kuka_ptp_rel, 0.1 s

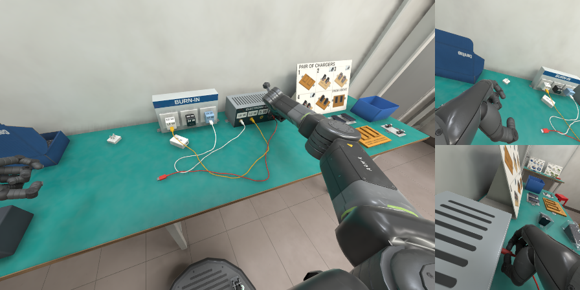R joints 85 40 -80 39 -138 71 -72, 676 -561 31, 35 -3 -94, -7 -100 1, 0, tips 16 36 106, 19 56 108, 6 45 62, -10 44 56, -22 41 51. L joints 88 98 -80 130 81 -30 77, 439 288 190, 27 -74 -61, -94 -34 0, 29, tips 16 -17 107, 16 -77 108, 7 -44 74, -10 -40 66, -21 -40 60. Torso joints 213. Base. Head -19 39. Camera 132 -27 501, 66 -25 -71, -32 -95 4

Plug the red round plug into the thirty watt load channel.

R: PTP_REL {A1 -0.88, A2 2.04, A3 0.19, A4 3.68, A5 -0.74, A6 -1.35, A7 2.81}
L: PTP_REL {A1 0.00, A2 0.05, A3 0.00, A4 0.01, A5 0.06, A6 0.03, A7 -0.07}
